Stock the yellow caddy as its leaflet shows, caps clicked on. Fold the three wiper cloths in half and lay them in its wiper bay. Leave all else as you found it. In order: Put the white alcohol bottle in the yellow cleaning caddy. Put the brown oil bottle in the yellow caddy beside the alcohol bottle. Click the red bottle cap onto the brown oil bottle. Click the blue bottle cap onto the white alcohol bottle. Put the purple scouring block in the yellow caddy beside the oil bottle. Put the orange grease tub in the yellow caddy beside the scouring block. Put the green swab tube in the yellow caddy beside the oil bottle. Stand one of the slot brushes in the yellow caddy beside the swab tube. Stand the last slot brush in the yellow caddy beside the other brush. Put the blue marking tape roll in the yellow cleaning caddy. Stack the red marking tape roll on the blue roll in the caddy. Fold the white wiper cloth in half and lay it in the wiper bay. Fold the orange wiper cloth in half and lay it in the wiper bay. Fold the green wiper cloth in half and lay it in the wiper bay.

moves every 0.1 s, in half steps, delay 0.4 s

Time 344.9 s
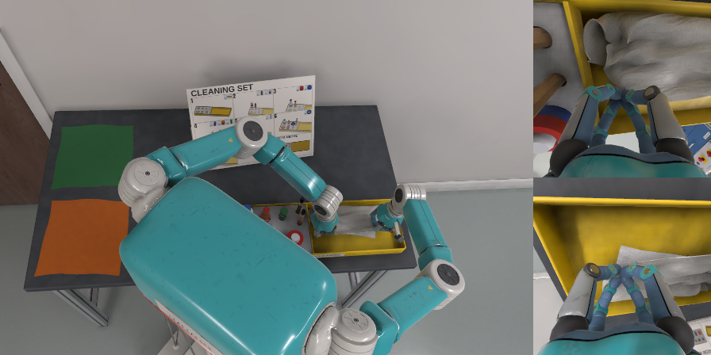C560 R622829394486599499424490564003t500489622i507500620m500505619r492500621e626756326 L575829391514599501563490577000t500506618i509500620m500492620r495500618e509748420

R500466504e504478505 L498464505t500488492
R500464504 L501464506498500501500
R500464504 L500466504497500499500
R497466504 L497466504497500499500
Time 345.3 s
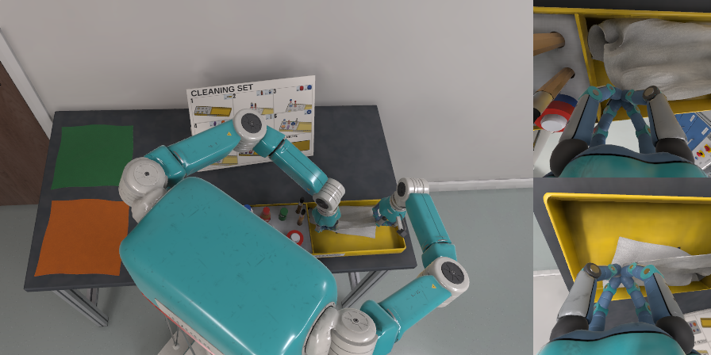C560 R621822396486599499424490564003t500489622i507500620m500505619r492500621e628752326 L575822391514599499564492577000t500506618i508500620m500492620r495500618e508744422

R497470504 L497472504
R498480501 L499480503498500501500
R500488500 L500488500
R500494500
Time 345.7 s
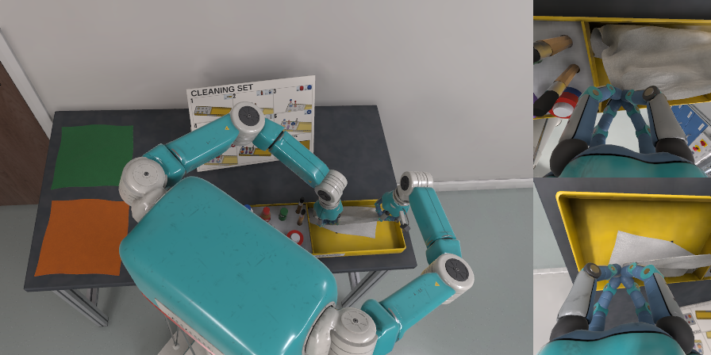C560 R622815397486599499424490564003t500489622i507500620m500505619r492500621e628748327 L575815393514599497564493577000t500506618i508500620m500492620r495500618e507740425

hold
hold
hold
hold
